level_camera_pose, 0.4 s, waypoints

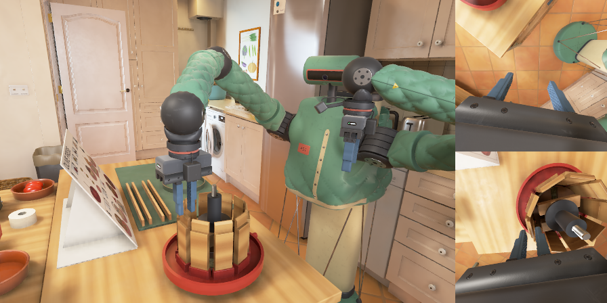R -87 293 559, 0 100 0, 82 0 58, 18. L 311 216 668, 0 100 0, 53 0 85, 72. Base. Camera 476, 1 28 96, 100 -2 0
R478573390500600500582500558018 L578554417500600500553500585072 B500500500

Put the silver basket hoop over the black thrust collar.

R475560400500600500560500580018 L569558425500600500553500585072 B500500499
